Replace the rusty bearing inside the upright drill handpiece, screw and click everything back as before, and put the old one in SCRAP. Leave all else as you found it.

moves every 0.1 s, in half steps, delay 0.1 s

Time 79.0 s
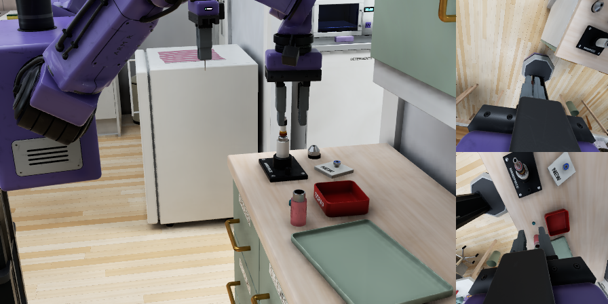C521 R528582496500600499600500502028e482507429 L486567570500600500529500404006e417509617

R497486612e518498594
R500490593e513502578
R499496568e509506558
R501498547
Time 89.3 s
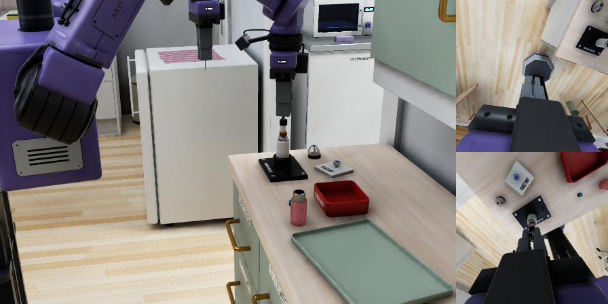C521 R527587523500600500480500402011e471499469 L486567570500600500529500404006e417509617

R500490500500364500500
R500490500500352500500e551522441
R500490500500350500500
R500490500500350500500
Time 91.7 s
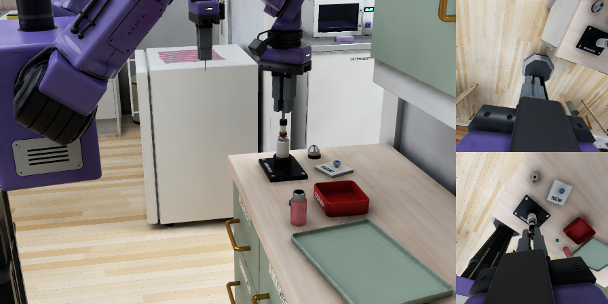C521 R527585523500600500580500439011e482503457 L486567570500600500529500404006e417509617

R500492500500650500500e450476553
R500492500500634500500e453482548
R500492500499550498500e480492517
R500492500499456498500
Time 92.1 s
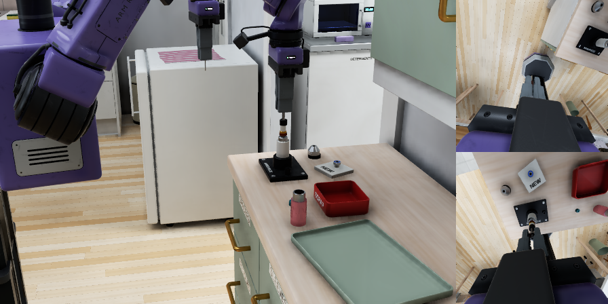C521 R527585523499600500504500400011e473499466 L486567570500600500529500404006e417509617

R500492500500386500500
R500492500500358500500
R500492500503350500500
R500492500502350499500e551530444
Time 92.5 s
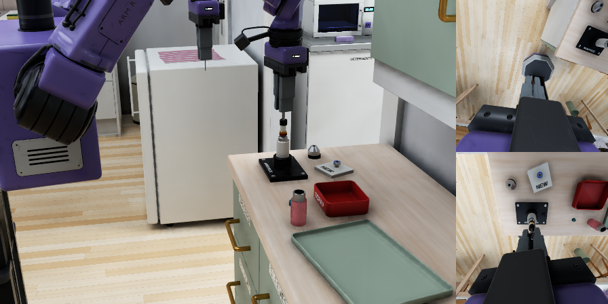C521 R527585523500600500545500411011e477501462 L486567570500600500529500404006e417509617

R500492500500350500500e550536447
R500492500500350500500e548540454
R500492500500350500500e544542459
R500492500502352499500e541544461
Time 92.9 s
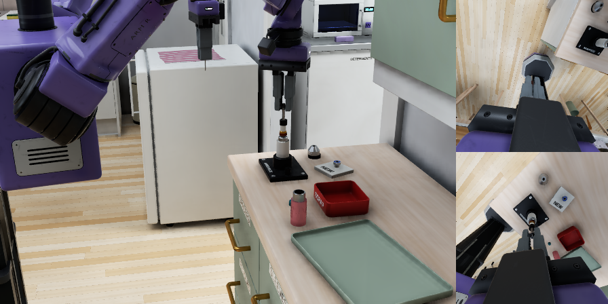C521 R527584523500600500598500480011e486506454 L486567570500600500529500404006e417509617

R500492500502352499500e539546465
R500492500502352499500e537546469
R500492500500350500500e535548473
R500492500500350500500e533550477
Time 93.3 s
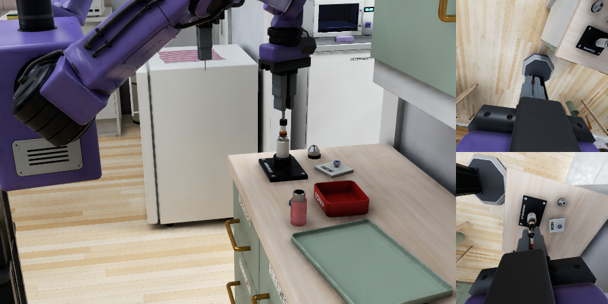C521 R527584523500600500577500564011e493514447 L486567570500600500529500404006e416509617

R500494500500350500500e530550480
R500494500502352499500
R500494500502352499500
R500494500502350499500e524550489
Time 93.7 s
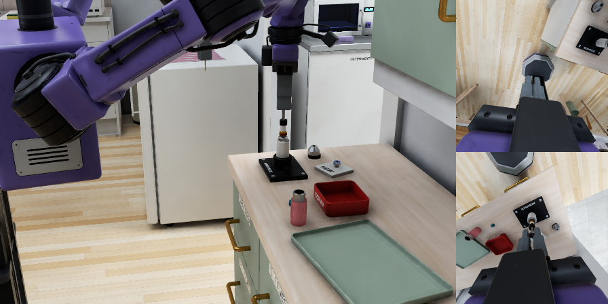C521 R527584523500600500499500600011e498523444 L486567570500600500529500404006e417509617

R500494500500350500500
R500494500500358500500
R500494500500400500500e513536498
hold
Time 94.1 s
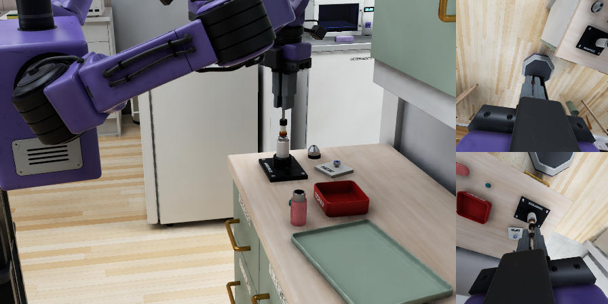C521 R527583523499600500422500562011e502531443 L486567570500600500529500404006e417509617

R500496500500482497500
hold
hold
R500496500500500500500
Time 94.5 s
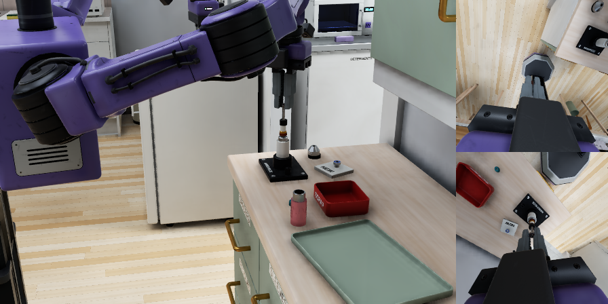C521 R527583523500600500410500543011e503534442 L485567570500600500529500404006e417509617

hold
R500494500500508500500
R500492500500550500500
R500490500500598500500
R500488500500634500500e479446508
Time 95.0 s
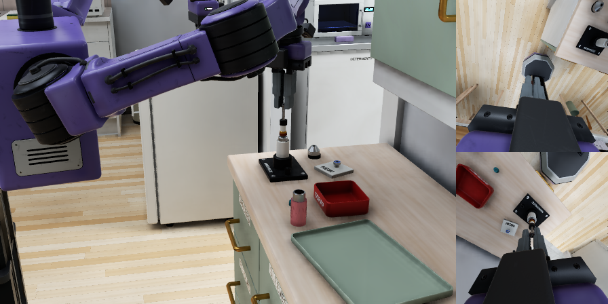C521 R527583523500600501413500549011e503534442 L486567570500600500529500404006e417509617

R500488500498648501500e476444511
R500488500498652501500e472444513
R500488500499654498500e469442516
R500488500499654498500e466440518
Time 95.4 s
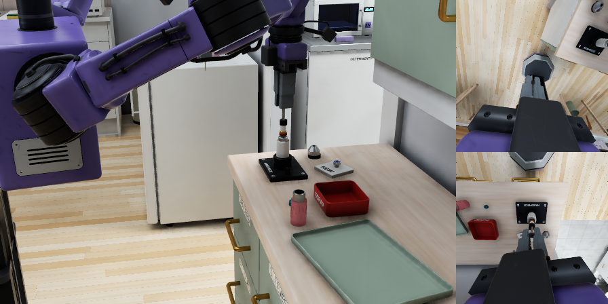C521 R527583523499600500475499597011e500525443 L486567570500600500529500404006e417509617

R500488500499652498500e464442519
R500488500500652500500e462442523
R500488500499652498500e459444526
R500486500499654498500e456444531
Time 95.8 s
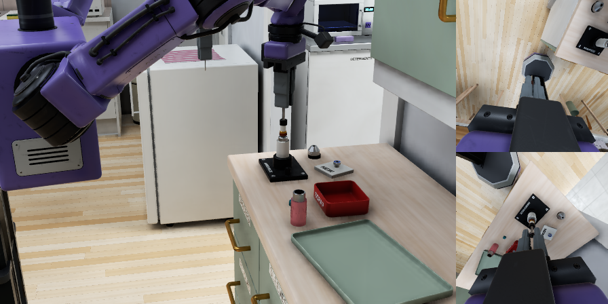C521 R527582523499600500560500580011e494516446 L486567570500600500529500404006e417509617

R498486501499654498500e453448533
R500486500500654500500
R500486500500652500500
R500488500500652500500
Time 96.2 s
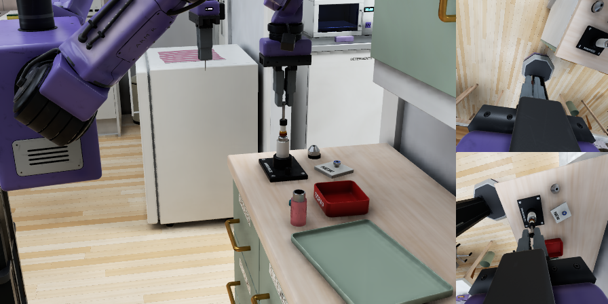C521 R527582523500600500600501503011e487508452 L486567570500600500529500404006e417509617

R500488500499636498500
R497494500499552498500e482486513
R499498498500456500500
R500500497500386500500
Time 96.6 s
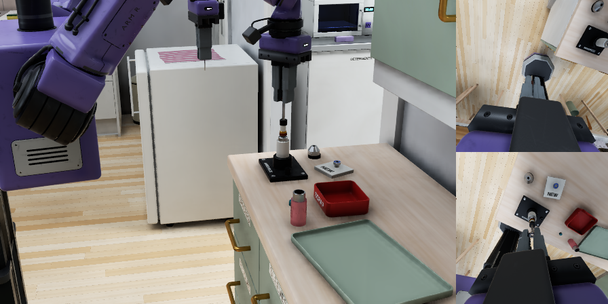C521 R527580523500600500575500434011e479501458 L485567570500600500529500404006e417509617

R502500496500358500500
R502498499500352500500
R500496500500360500500e543544465
R498498501500402500500
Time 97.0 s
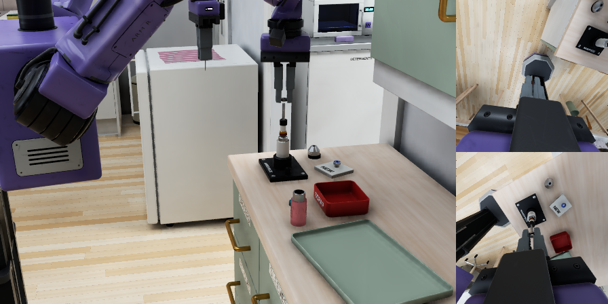C521 R527580523500600500600500503011e486506452 L486567569500600500529500404006e417509617

R500500500500448500500
hold
hold
hold
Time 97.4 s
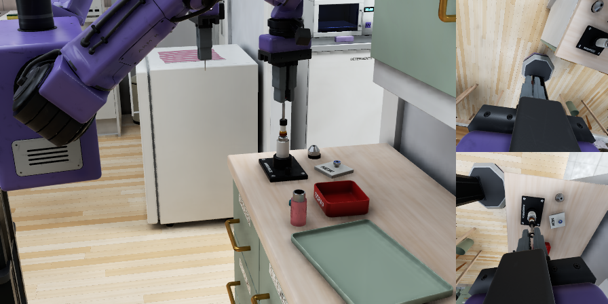C521 R527580523500600500589500545011e490511449 L486567570500600500529500404006e417509617

hold
hold
R500484500
R500466500
R500444500
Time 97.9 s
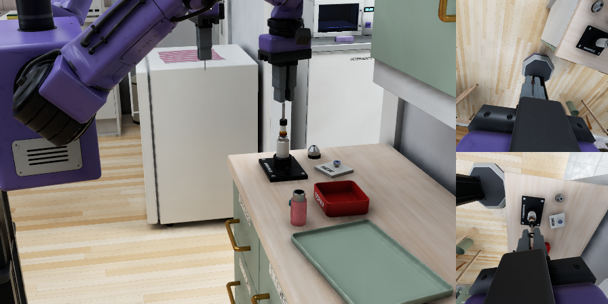C521 R527579523500600500589500545011e490511449 L486567570500600500529500404006e417509617

R498432497500502500500
R496436491500506500500
R494452485500512500500
R492488476500518500500
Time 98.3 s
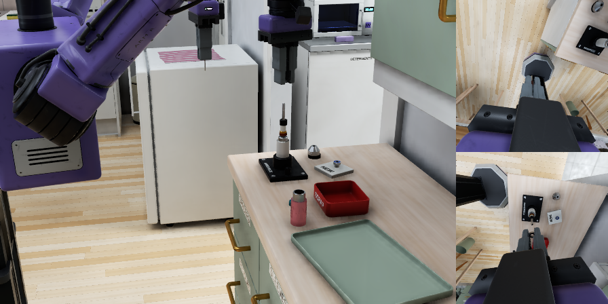C521 R527569522500600500590500544011e487507449 L485567570500600500529500404006e417509617

R489524468500522500500
R487568460500522500500e503506460
R483602455500524500500e510516457
R483622450498524501500e516520458
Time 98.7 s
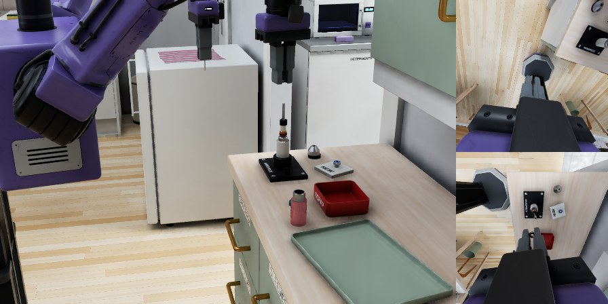C521 R525571517500600500594500533011e485506444 L485567570500600500529500404006e417509617

R483626450500524500500e515522464
R483626450500524500500
R482624453500524500500
R484616459500524500500
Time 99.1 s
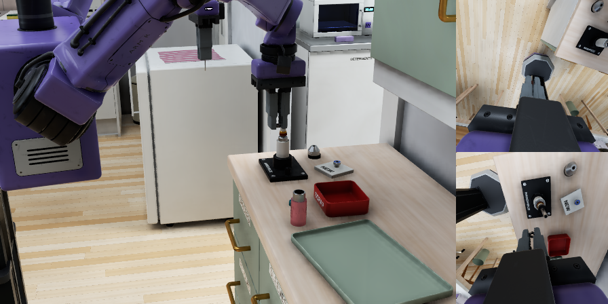C521 R523592509500600500598500519011e488510438 L486567570500600500529500404006e417509617

R486604465500522500500
R489588476500518500500e518522501
R491572482500514500500
R497550490
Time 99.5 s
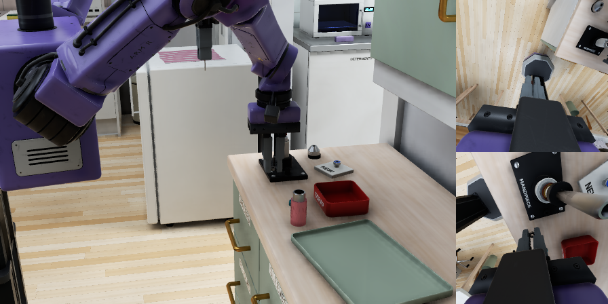C521 R520611503500600500600500506011e491513437 L486567570500600500529500404006e417509617

R498532494
R499516498
hold
hold
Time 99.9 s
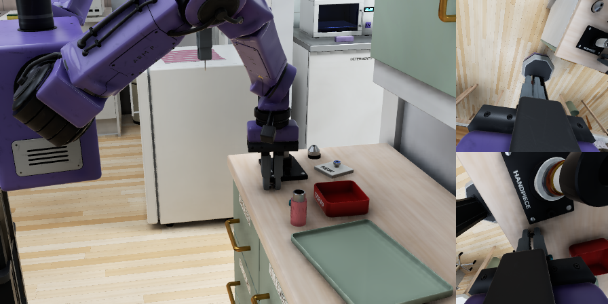C521 R520618501500600500600500502011e493515438 L486567570500600500529500404006e417509617

hold
R500500500500500500512
hold
hold
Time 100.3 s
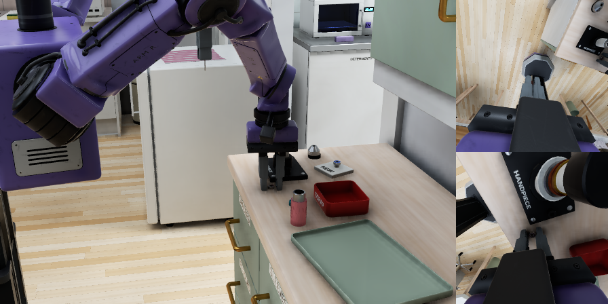C521 R520619501500600500600500502023e493515438 L486567570500600500529500404006e417509617

hold
R501492502
R501478502
R500456500
R500434500
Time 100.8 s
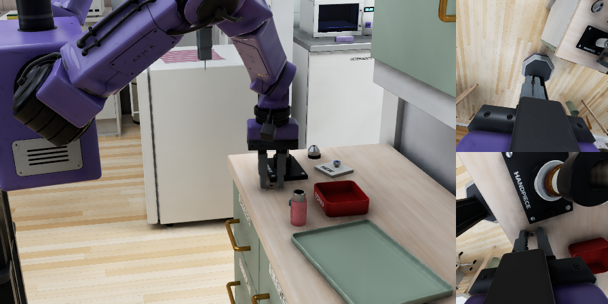C521 R520616501500600500600500502023e492515438 L486567570500600500529500404006e417509617

R501410502e472472476
R502390506e466470478
R505380516500500500505e467468490
R508380527e470468507
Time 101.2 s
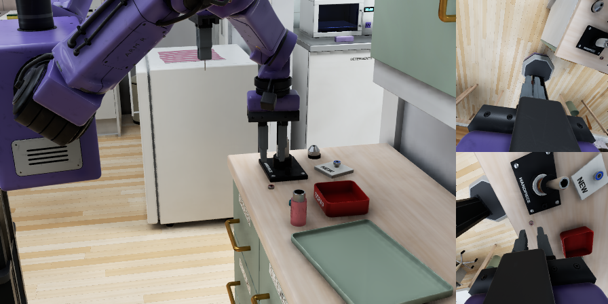C521 R520601502500600500600500502023e488510434 L486567570500600500529500404006e417509617

R514384542e479472526
R521390557
R523406568
R526428571
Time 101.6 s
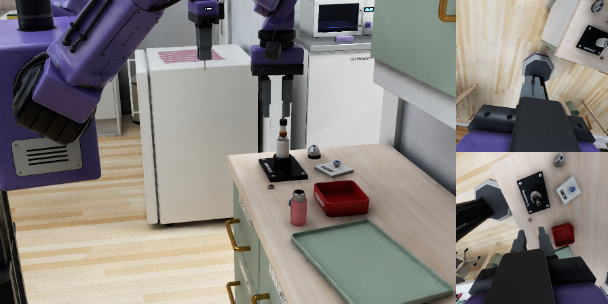C521 R523581509500600500600500502028e483505437 L485567570500600500529500404006e417509617

R522460566
R519492556
R515528539
R510560523
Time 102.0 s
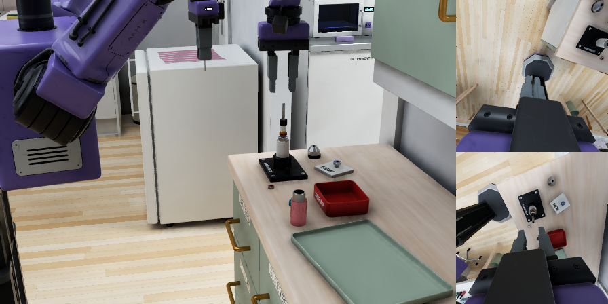C521 R526574520500600500600500502028e484504448 L485567570500600500529500404006e417509617

R506578511
R502580506e523524508
R500566503e521522504
R500548500
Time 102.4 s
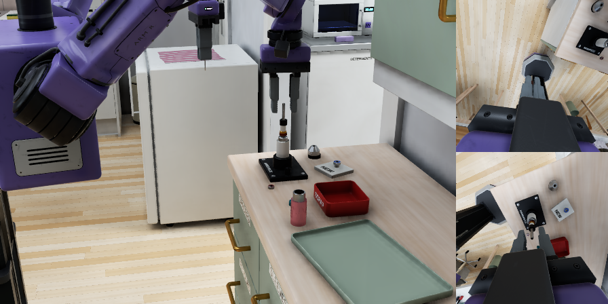C521 R527587523500600500600500502028e487508452 L486567570500600500529500404006e417509617

R500530500
R499516498
hold
hold
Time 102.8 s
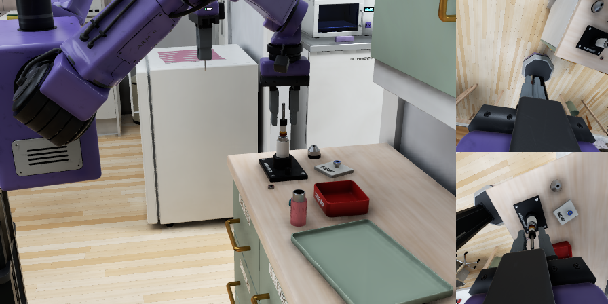C521 R527592523500600500600500502028e489510453 L486567570500600500529500404006e417509617

R500500500500500500472
hold
hold
hold
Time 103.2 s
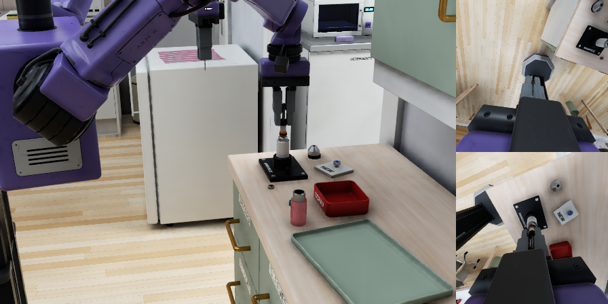C521 R527592523500600500600500502013e489510453 L486567570500600500529500404006e417509617

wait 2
R500490500
R500480500
R500462500
R500448500
R500426500
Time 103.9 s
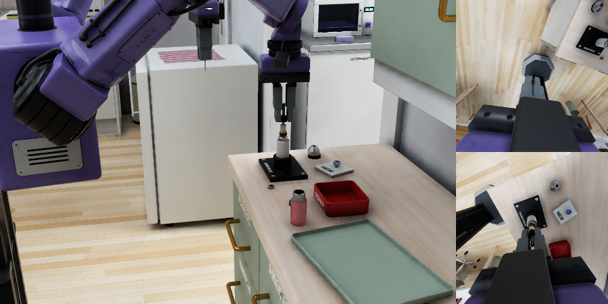C521 R527589523500600500600500502013e489509452 L486567570500600500529500404006e417509617

R500408500
R499398498
R499400496e479480496
R502422489
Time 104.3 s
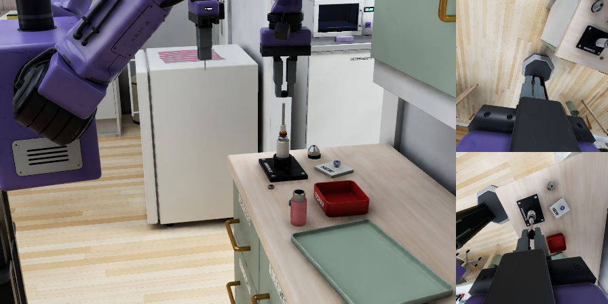C521 R527575523500600500600500502013e485505452 L486567570500600500529500404006e417509617

R504452482
R505494474
R506534468
R507574460
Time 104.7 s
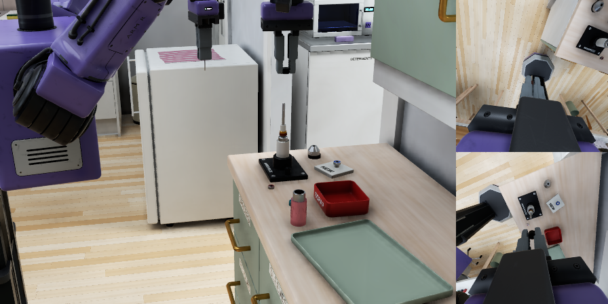C521 R528565520500600500600500502013e483503449 L485567570500600500529500404006e417509617

R509602453
R509620448e527532457
R509624448e530536460
R507626450e532538466
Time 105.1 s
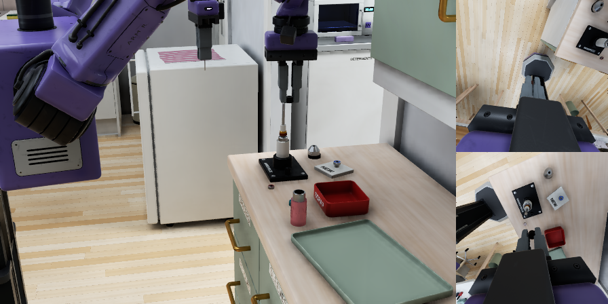C521 R529580513500600500600500502013e486506443 L485567570500600500529500404006e417509617

R508624454e531538474
R505620461e530538483
R505612466e527538490
R504594475e523534498
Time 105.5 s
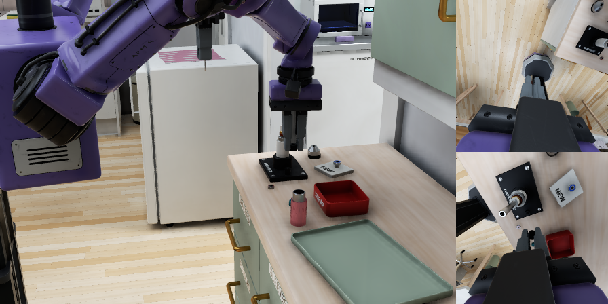C521 R531602504500600500600500502013e491513438 L486567570500600500529500404006e417509617

R502576483e518528501
R501552492e515520504
R499534496
hold
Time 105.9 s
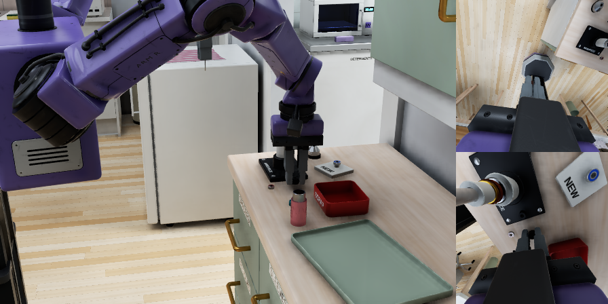C521 R531616501500600500600500502013e495519438 L486567570500600500529500404006e417509617

R500506500
hold
hold
hold
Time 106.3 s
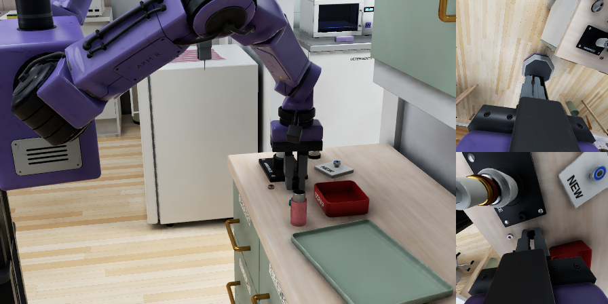C521 R531618501500600500600500502013e496519439 L485567570500600500529500404006e417509617

R500500500
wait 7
R500500500500500500513
hold
hold
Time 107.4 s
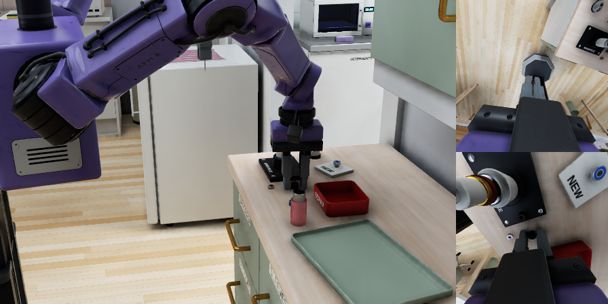C521 R531618501500600500600500502026e496519439 L486567570500600500529500404006e417509617

hold
R500496500
R500484500
R500466500
R500442500
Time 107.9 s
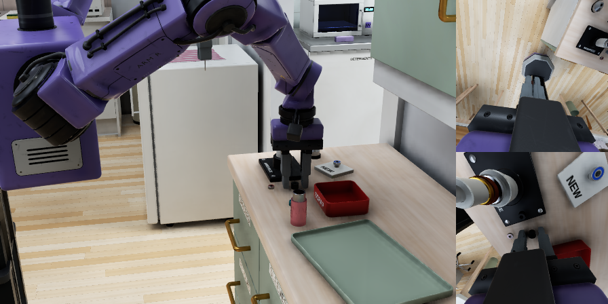C521 R531617501500600500600500502026e495519438 L486567570500600500529500404006e417509617

R498420501
R498396507
R497382512500500500497e468462491
R495376526e470464503
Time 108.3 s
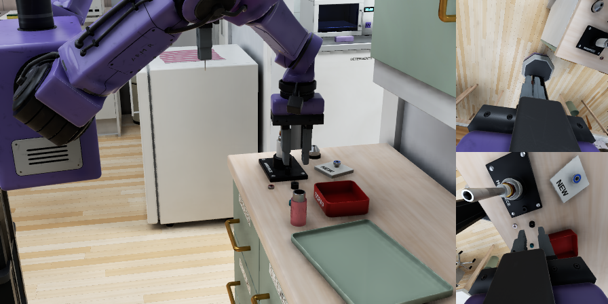C521 R531602501500600500600500502026e491514436 L486567570500600500529500404006e417509617

R493378540e473466518
R489386558e476468541
R487398570e481472554
R487424575e487480560
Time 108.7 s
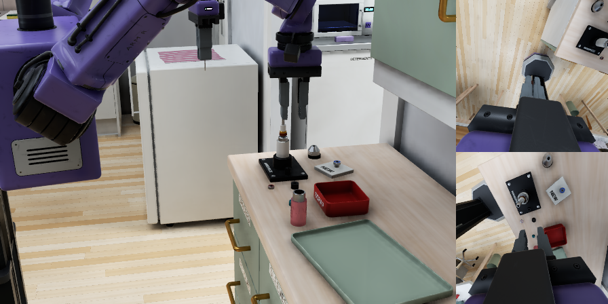C521 R530581509500600500600500502023e486508439 L486567569500600500529500404006e417509617

R487454570e496490558
R491494557
R493528543
R495564526
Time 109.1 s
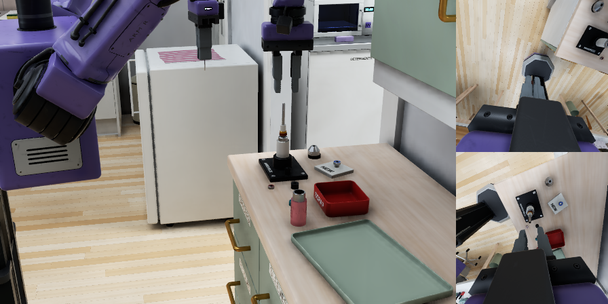C521 R528575520500600500600500502023e485505449 L485567570500600500529500404006e417509617

R498586514
R498590504
R500578500
R500558500
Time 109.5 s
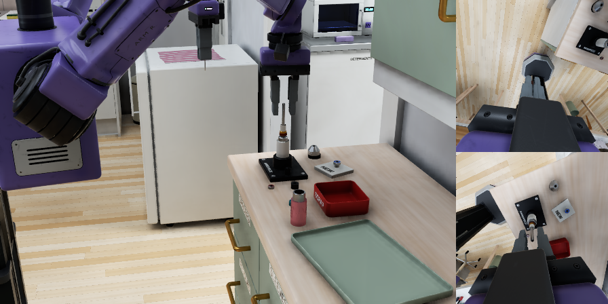C521 R527588523500600500600500502023e488508453 L486567570500600500529500404006e417509617

R500540500
R499522498
hold
hold
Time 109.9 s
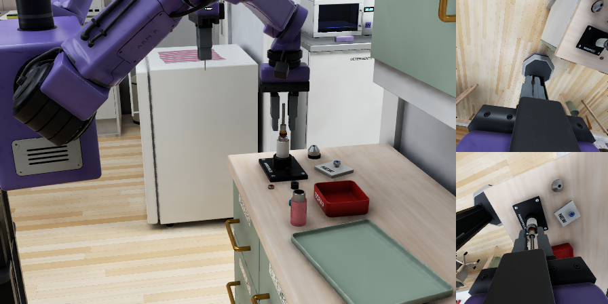C521 R527595523500600500600500502023e490510454 L486567570500600500529500404006e417509617

R500500500500502500477
hold
hold
hold
